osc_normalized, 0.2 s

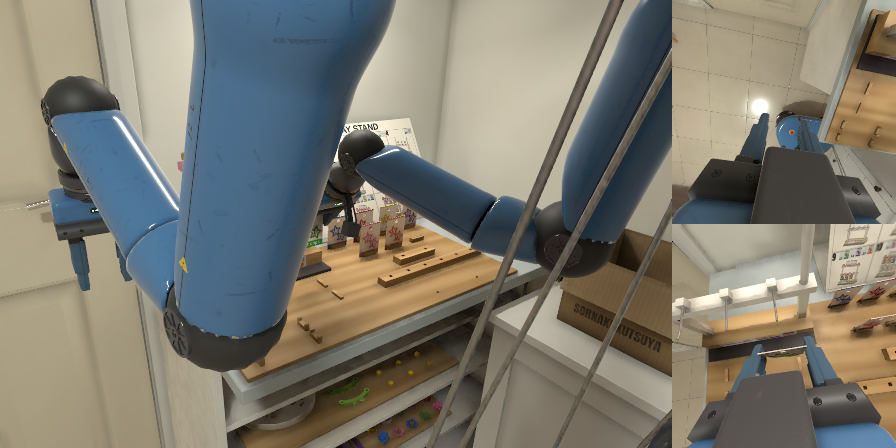R 586 -90 153, 68 -1 -73, -1 -100 0, 55. L 507 289 179, 12 2 -99, 0 -100 -2, 42. Base. Camera -127 353 483, 76 -53 -37, -57 -82 2

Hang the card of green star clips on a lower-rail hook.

[0.001, 0.283, 0.005, -0.009, 0.017, 0.007, 0.03, 0.000, 0.000, 0.000, 0.000, 0.000, 0.000, 0.11, 0.000, 0.000, 0.000]
